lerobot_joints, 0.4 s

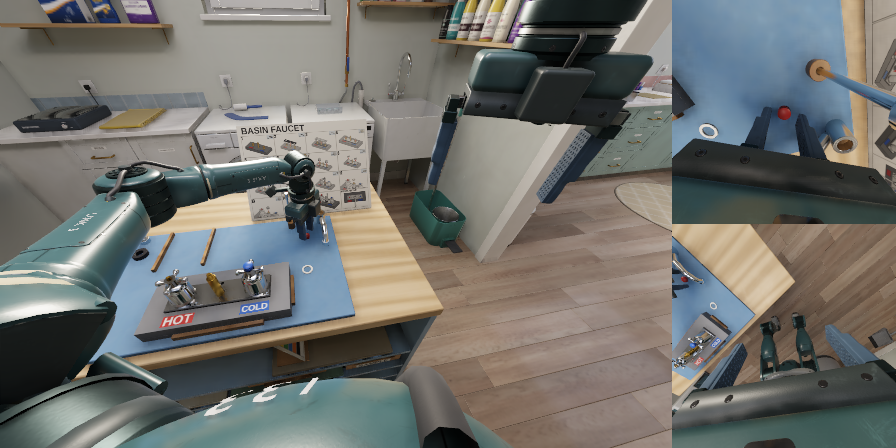R joints 128 25 -94 95 -54 99 -108, 388 -66 358, 0 0 -100, 0 -100 0, 110. L joints 79 43 -89 77 -96 82 -59, 543 273 38, 0 0 -100, 100 -6 0, 35. Torso joints 416. Base. Camera 109 28 492, 71 25 -66, 33 -94 0
{"right_j1.pos": 128.0, "right_j2.pos": 24.8, "right_j3.pos": -94.2, "right_j4.pos": 94.9, "right_j5.pos": -54.5, "right_j6.pos": 98.7, "right_j7.pos": -108.4, "right_grip.pos": 100, "left_j1.pos": 79.5, "left_j2.pos": 42.8, "left_j3.pos": -88.8, "left_j4.pos": 77.1, "left_j5.pos": -96.3, "left_j6.pos": 82.5, "left_j7.pos": -58.5, "left_grip.pos": 32, "t1.pos": 416.1, "forward.pos": 0.0, "left.pos": 0.0, "turn_left.pos": 0.0}

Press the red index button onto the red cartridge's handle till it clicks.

{"right_j1.pos": 128.0, "right_j2.pos": 24.8, "right_j3.pos": -94.2, "right_j4.pos": 94.9, "right_j5.pos": -54.5, "right_j6.pos": 98.7, "right_j7.pos": -108.4, "right_grip.pos": 100, "left_j1.pos": 78.2, "left_j2.pos": 42.4, "left_j3.pos": -89.1, "left_j4.pos": 76.4, "left_j5.pos": -97.0, "left_j6.pos": 81.1, "left_j7.pos": -58.7, "left_grip.pos": 32, "t1.pos": 416.2, "forward.pos": 0.1, "left.pos": 0.0, "turn_left.pos": 0.0}
